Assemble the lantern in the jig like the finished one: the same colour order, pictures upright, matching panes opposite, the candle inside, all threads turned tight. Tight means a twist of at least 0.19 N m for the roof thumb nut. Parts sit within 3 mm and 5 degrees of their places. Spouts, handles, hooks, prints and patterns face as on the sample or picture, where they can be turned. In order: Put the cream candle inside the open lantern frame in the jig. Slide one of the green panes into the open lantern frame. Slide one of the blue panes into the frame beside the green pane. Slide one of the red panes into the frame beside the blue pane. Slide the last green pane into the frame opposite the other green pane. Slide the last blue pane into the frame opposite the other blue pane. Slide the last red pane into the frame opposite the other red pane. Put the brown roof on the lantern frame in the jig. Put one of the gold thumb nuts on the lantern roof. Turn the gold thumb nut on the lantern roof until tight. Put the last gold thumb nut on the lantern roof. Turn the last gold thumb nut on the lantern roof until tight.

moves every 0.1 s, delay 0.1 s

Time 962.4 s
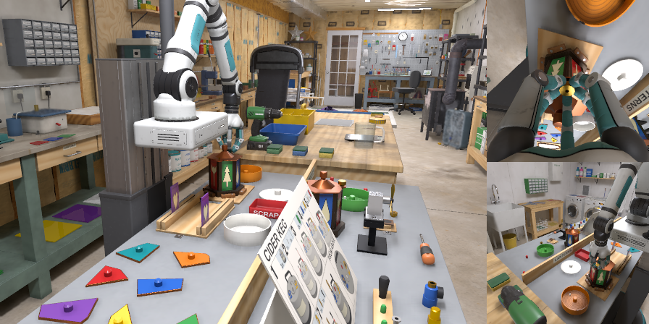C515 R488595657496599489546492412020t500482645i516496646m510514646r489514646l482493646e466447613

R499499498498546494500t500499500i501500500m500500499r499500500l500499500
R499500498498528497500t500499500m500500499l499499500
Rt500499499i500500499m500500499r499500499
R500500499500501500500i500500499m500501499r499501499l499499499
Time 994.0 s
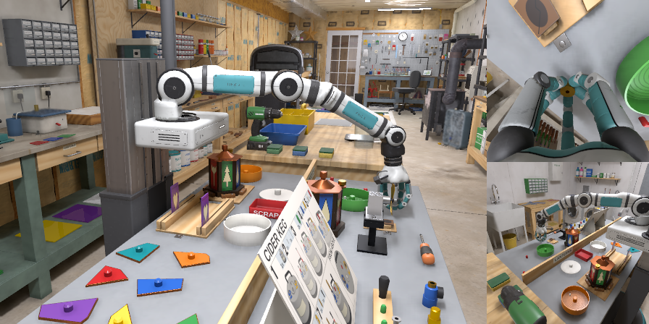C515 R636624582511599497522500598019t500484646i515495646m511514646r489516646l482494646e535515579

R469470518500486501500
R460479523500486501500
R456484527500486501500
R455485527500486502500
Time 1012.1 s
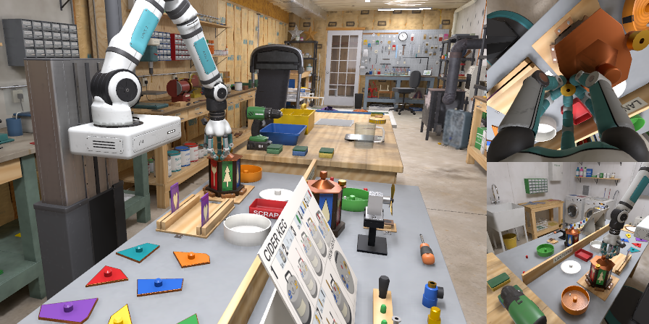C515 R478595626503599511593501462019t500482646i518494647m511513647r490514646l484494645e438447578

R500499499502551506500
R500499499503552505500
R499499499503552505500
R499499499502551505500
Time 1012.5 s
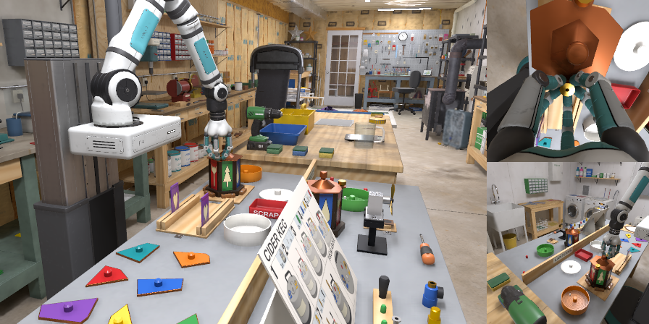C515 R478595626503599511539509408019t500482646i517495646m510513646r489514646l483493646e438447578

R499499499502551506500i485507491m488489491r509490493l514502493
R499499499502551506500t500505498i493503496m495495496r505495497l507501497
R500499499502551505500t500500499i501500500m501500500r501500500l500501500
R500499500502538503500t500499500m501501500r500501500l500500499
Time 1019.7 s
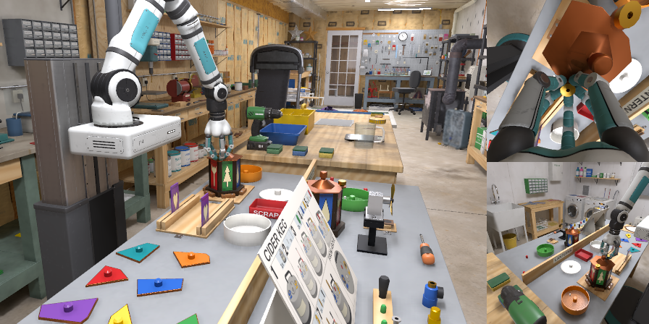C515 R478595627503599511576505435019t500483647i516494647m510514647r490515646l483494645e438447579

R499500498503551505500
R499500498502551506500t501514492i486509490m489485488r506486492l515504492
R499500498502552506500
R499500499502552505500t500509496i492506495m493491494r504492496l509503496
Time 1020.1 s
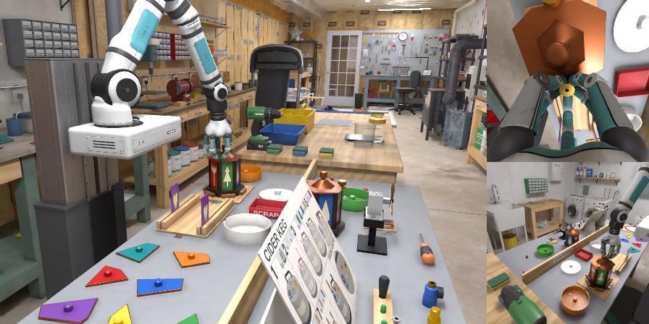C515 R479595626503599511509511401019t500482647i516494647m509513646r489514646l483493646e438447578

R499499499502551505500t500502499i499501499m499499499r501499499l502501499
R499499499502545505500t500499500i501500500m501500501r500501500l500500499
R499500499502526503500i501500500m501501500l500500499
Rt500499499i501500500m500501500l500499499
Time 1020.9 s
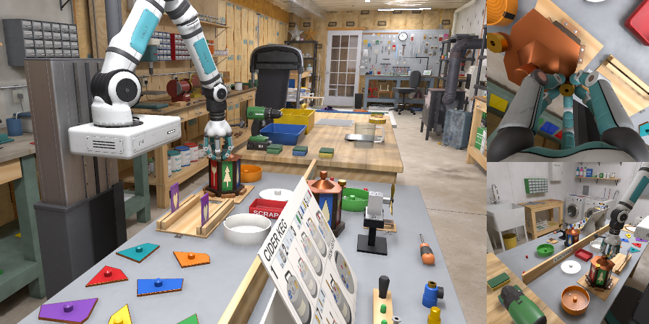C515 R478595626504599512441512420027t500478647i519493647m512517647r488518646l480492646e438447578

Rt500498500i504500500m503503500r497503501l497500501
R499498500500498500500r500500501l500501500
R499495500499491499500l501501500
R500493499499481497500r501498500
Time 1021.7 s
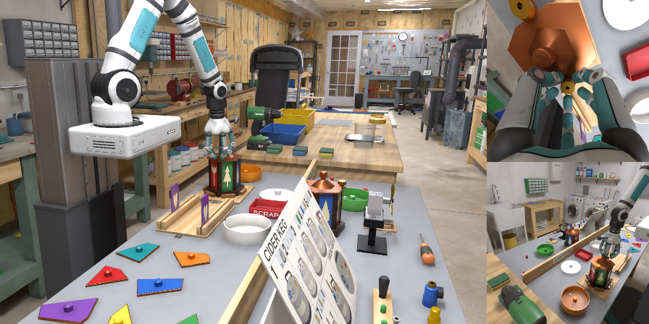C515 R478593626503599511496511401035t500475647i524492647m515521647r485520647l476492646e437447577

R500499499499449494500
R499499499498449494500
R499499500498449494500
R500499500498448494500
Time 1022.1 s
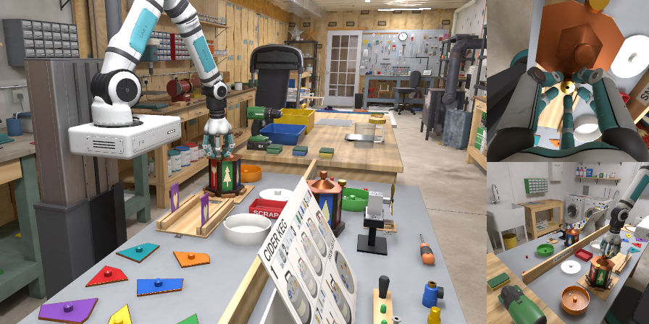C515 R478593626503599512567506426035t500475647i524492647m515520647r485520647l476492646e437446577

R500500499498448494500
R499500499498449494500i501499500
R499499499498449494500
R499499499498449494500
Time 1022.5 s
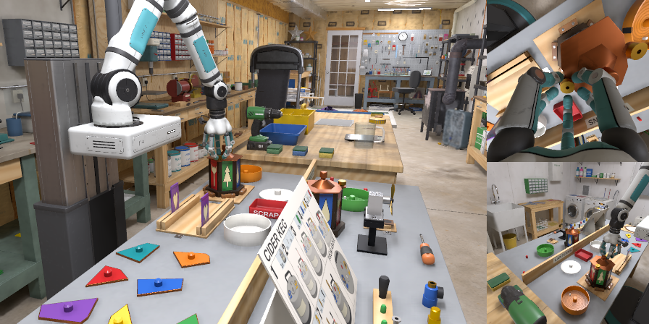C515 R478593627503599511600497495035t500475647i523492647m515520647r485520647l476492646e437447577

R499499499498449494500
R499499499498448494500
R500499499498448494500
R500500500498449494500
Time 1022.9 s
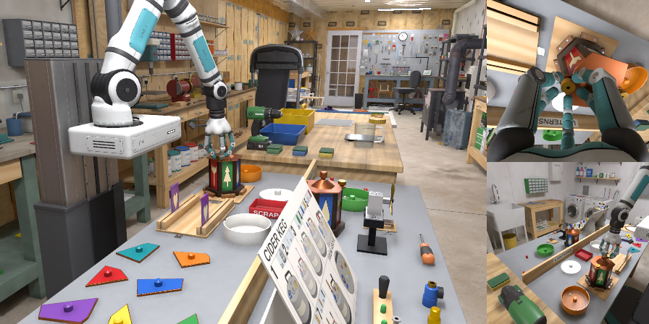C515 R478593626504599511567489574034t500475647i524492646m515520646r485520647l476492646e437447577

R499500500498449494500
R499499499498449494500
R499499498498449494500
R500499499498448494500
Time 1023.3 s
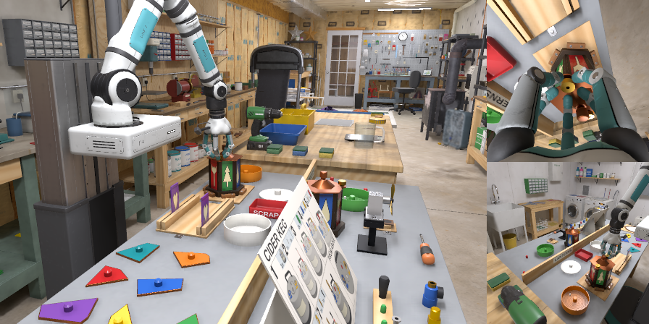C515 R478593627504599511505489599034t500475647i524492646m515520646r485520647l476492646e437447577

R500499499498448494500
R499499499498449494500
R499500500498449494500
R499499500498449494500
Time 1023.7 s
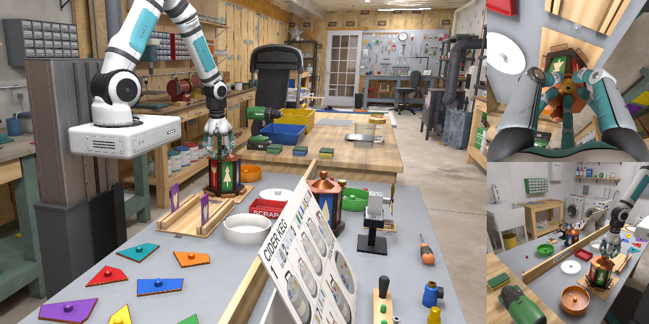C515 R478593626504599511433494574034t500475647i524492646m515520646r486520647l476492646e437447577

R500499499498449494500
R499499498498449494500
R499499499499449494500
R499500499499453495500t500503500i498501500m499498500r501498500l502501500
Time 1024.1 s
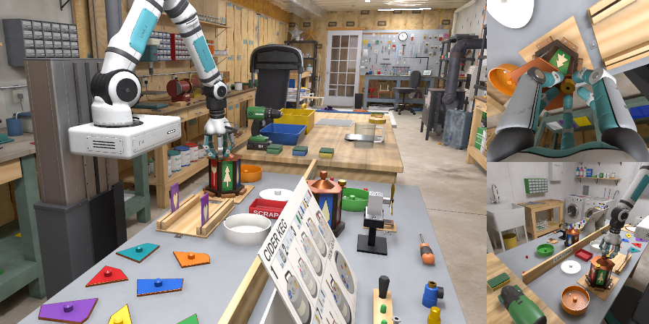C515 R478593626504599512400504495034t500475647i524492646m515520646r486520647l477492646e436446577

R500504499499465496500t500506500i496502500m497496500r503496500l503502501
R500506499499479497500i496502500
Rt500506500i495501500m497496500r503496500l505501500
R499500499500498500500t500506500i495501500m497496500r503496500l506502500
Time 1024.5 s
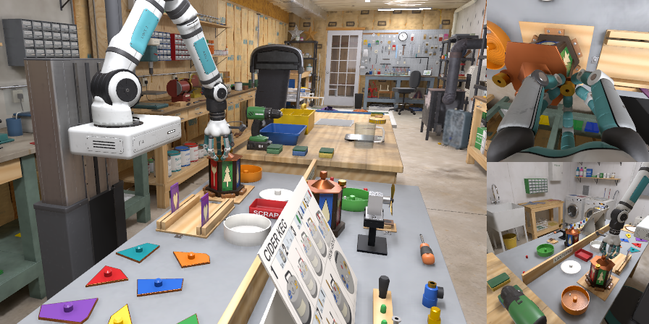C515 R478595626504599512408508461025t500481647i520494647m513517647r488517647l480494647e438447578

R499499499t500504500i495501500m497496500r500499500l506502500
Rt500501499i495502500m500500499l501500500
R499499499500507501500t500505498i498501499m497497498r503496498l504501498
R499500499501526503500t500510495i492503495m494492494r507490494l510503494
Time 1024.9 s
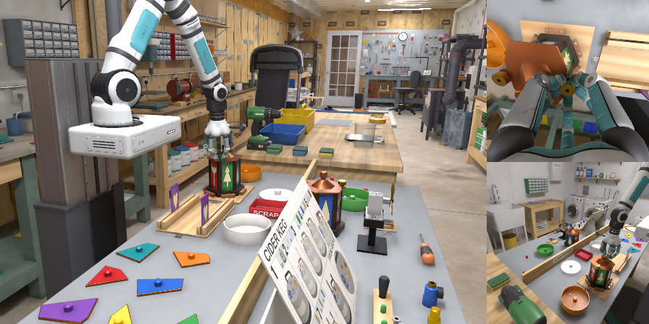C515 R478595626503599511407507464023t500481648i517494648m512516647r488516647l482494648e438447578

R499500499502543505500t500512494i488504492m491488493r509487492l515505492
R499499499502550506500t500512494m491488493
R499499499502551506500t500513493i486505492m490486492r510485491l516505491
R499499500502551506500t500514493i485505491m489485490r510484490l517505490
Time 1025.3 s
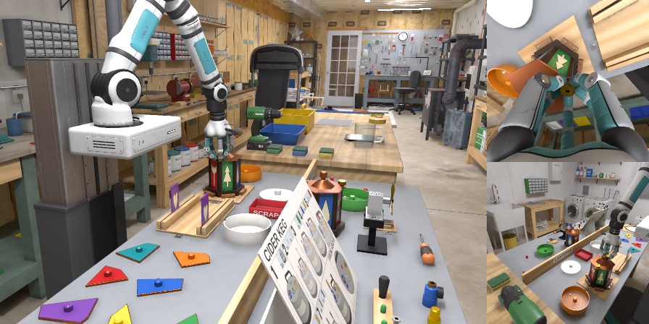C515 R479595626503599512403501524021t500483647i516495646m512515647r490516647l483495647e438447578

R499499500502552506500m488485490
R499499500502552506500
R499499500502551506500r510483489
R499499500502551506500
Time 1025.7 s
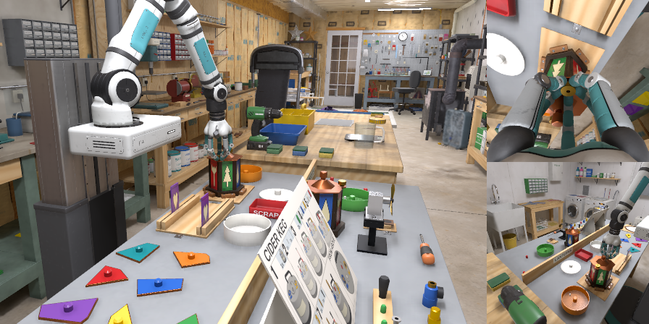C515 R478595626504599511448492585020t500484647i516495646m512516647r490516647l484495646e438447578

R499499500502551506500
R500499500503551506500
R500499501503552506500i484505491m487484488
R500499501503552506500
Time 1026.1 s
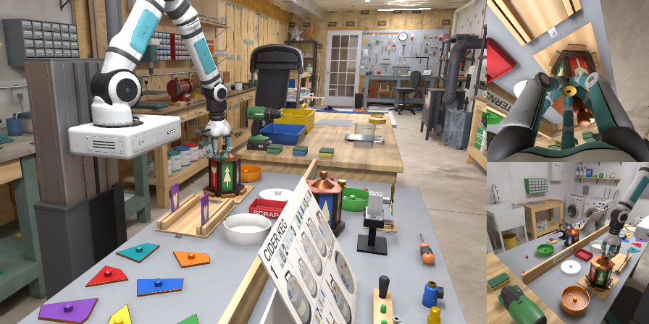C515 R478595626503599511533489594020t500484647i517495646m512516648r490516647l485495646e438448579

R500499501503551506500
R500499501503551505500i483505490m487483488l514505492
R501499500503551505500
R501499500503551506500
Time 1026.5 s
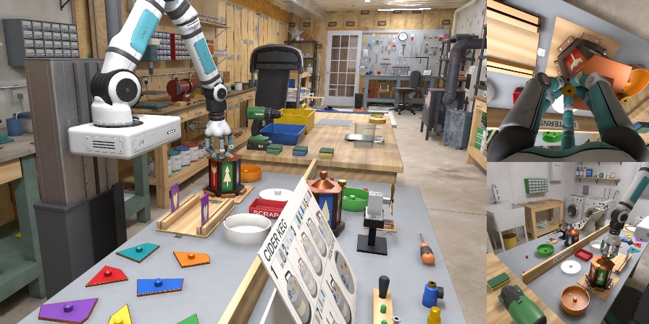C515 R478595626504599511590492543020t500484647i517495647m512516648r490515647l485495646e438448579

R501499500503552506500
R501499500503552505500r509484490l513506493
R501499500503551505500
R501499500503551505500
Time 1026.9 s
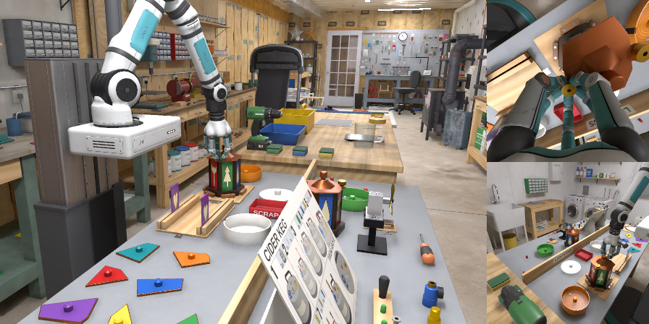C515 R478595626503599511597499477020t500483647i517495647m512515647r491515646l485495646e438448579

R501499500503551506500
R501499499503551506500
R501499499502552505500
R501499499502552505500i482507489r508486492l513507493
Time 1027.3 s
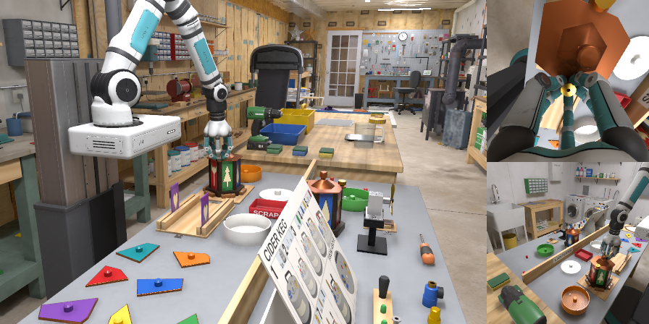C515 R478595627503599511544508411020t500483648i517494647m512515647r490514646l485494646e438448579

R501499499503551505500
R500499499503551505500t501511494i485505491m489488491r507489494l511506494
R500499499502551505500t500504498i495502497m496495497r503496498l505502498
R500499499502550505500t500499500i501500500m501500500r501500500l500500499
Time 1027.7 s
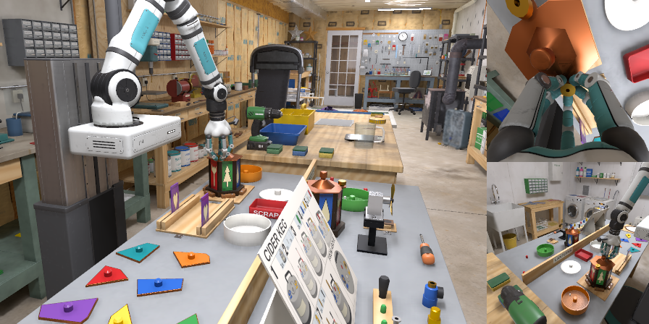C515 R478595627503599511477512403020t500482648i517494647m512515647r490514646l484494647e438448579

R500499499502534504500i501500500m501501500r500501500l500500499
R500500499501514501500i501500500l500500499
R500500499t500500499i501500500m500501500r500500499l500500499
Rt500498499i503499500m501502500r499501499l499499499
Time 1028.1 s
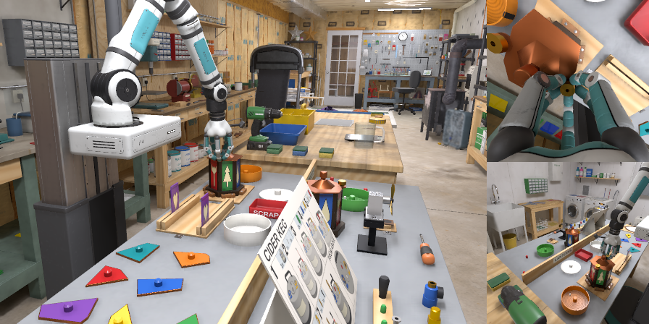C515 R478595627504599511440511421024t500481648i518494647m513516647r489516647l482493647e438448579

Rt500493499i506498500m503506500r496505499l494498500
Rt500493499r494507500l492498500
Rt500496499m502504499r495505500l495499500
R499499499500499500500m500501500r498501501
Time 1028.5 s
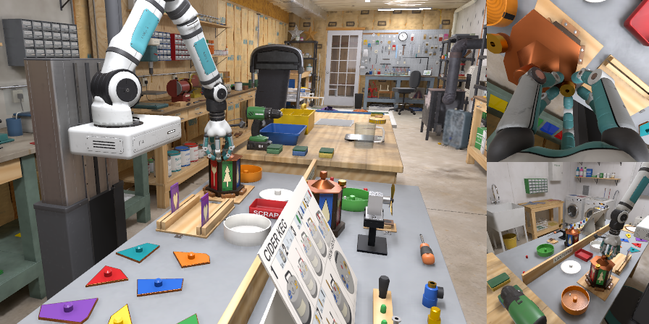C515 R478595627504599511441512420037t500474647i524492647m516521647r485522646l476492646e438448579

R499496499500494500500t500501500r501499501
R500493499500487499500m499499500r501498500l501501500
R500494499499472496500i500500499
R499497499499458495500
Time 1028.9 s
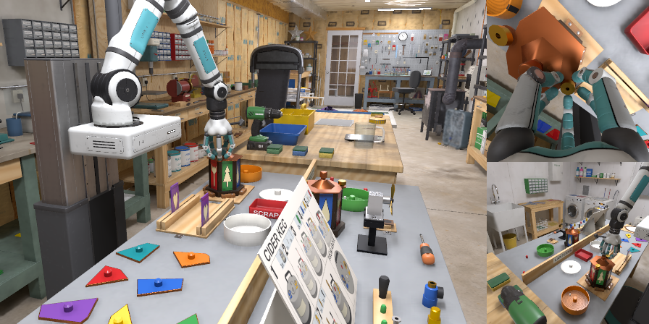C515 R479593626504599512461512409035t500475647i524492647m515520647r485521646l476492646e437447577

R499499499498451494500
R500500499498449494500
R499500499498449494500
R499499499498449494500
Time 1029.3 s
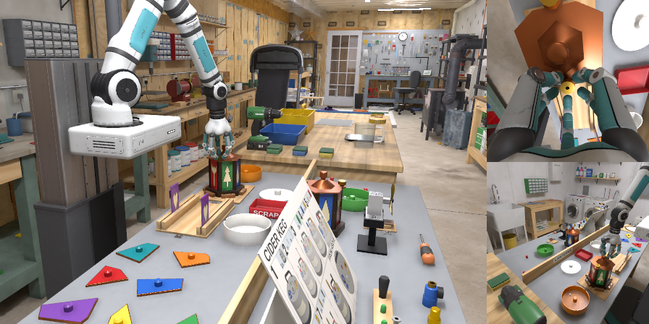C515 R478594627504599512526510404034t500475647i524492646m515520647r485520646l477492646e437447578

R499499499498449494500
R500499499498449494500
R500499499498449494500
R499499500498449494500i501499501
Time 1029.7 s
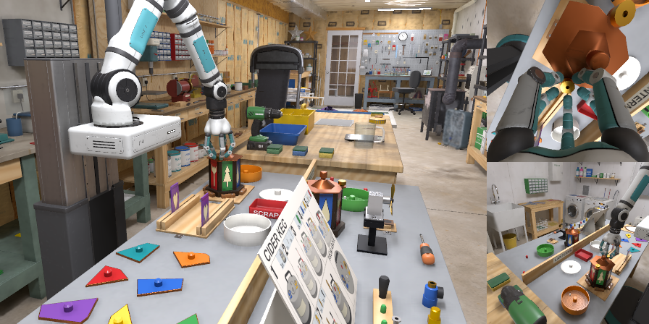C515 R478593626504599511586502450034t500475647i523493646m515520647r485520646l477492646e437447577

R499500500498449495500
R499500499498449495500
R500499498498449494500
R500499499498449494500
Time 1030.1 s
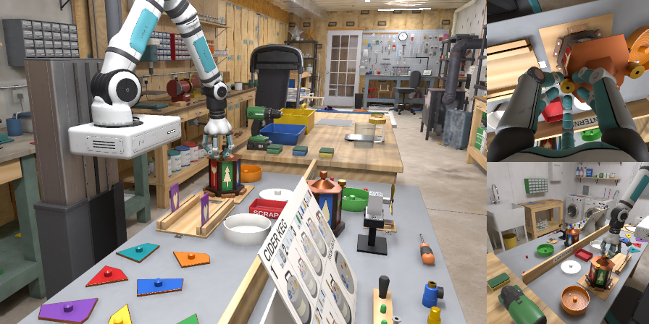C515 R478594626503599511597494524034t500475647i524492647m515520647r485520646l477492646e437447578

R499499499498449494500
R499499499499449494500
R499499500498449494500
R500499499498449494500
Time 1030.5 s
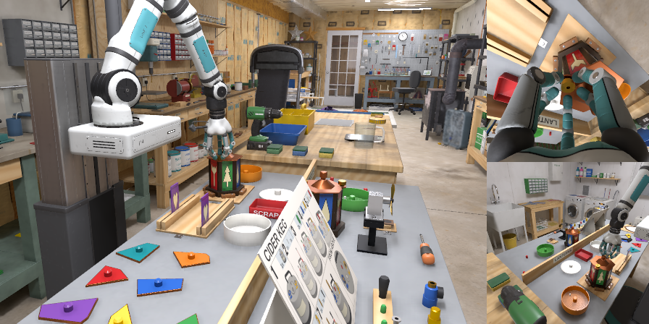C515 R478593626504599512551488585034t500475647i524492647m514520646r485520646l477492646e437447577

R500500499498449494500
R499500499498449494500
R499499499498449494500
R499499499498449494500
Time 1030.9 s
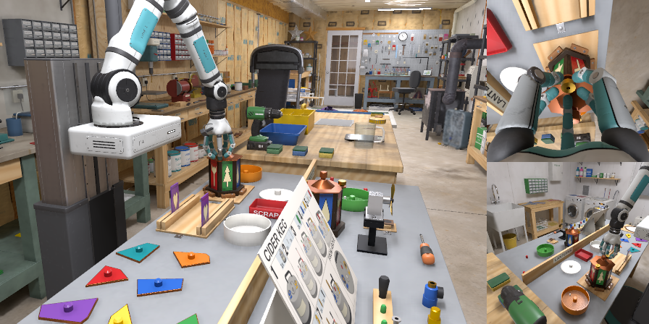C515 R478594626503599511476490597033t500475647i524492647m514520646r485519646l477492646e437447578

R499499500498449494500
R499499500498449494500r500501501
R500499499498449494500
R500499499499449494500
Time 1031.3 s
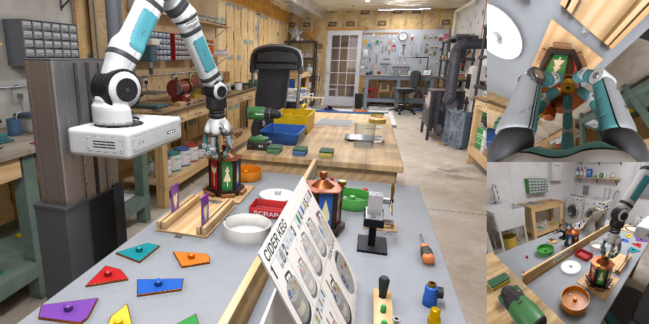C515 R478593627504599511415497552034t500475647i524492647m514520646r485520646l477492646e437447578

R499499499499449494500
R499501499498457495500t500504500i496501500m498498501r502497500l502501501
R499505499499471496500t500505500i495502500m497497501r503496500l503501501
R500505499500484498500t500506500i495502500m497496500r504496500l504501501
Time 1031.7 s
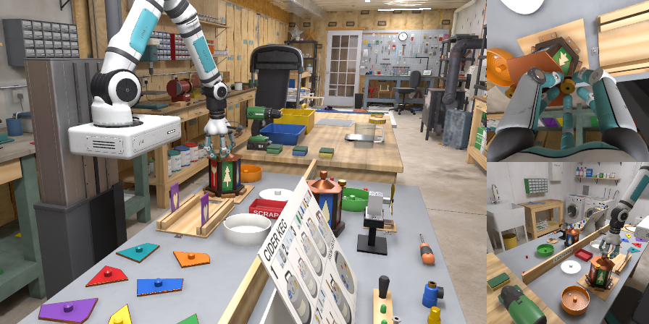C515 R478594626504599511401505487032t500477647i523493647m514519647r486519647l478493647e437447578

R500502499500494499500t500506500i495502500m496495500r504495500l505502500
Rt500505500i495502500m496494500r504495500l506502500
R499499499500500500500i494501499m500499499r501499499l506502499
Rt500500499i494502499l501501499
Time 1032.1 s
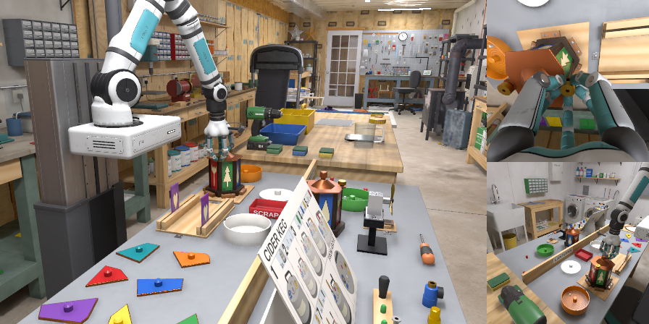C515 R478595626504599512403507477023t500482648i518495647m511516648r489516648l482494648e438447578

Rt500506497i493502497m494492496r505493496l507503496
Rt500511494i488504492m490486492r509487492l513505492
R499499499500504500500r509487493
R499499499501522502500l514505493
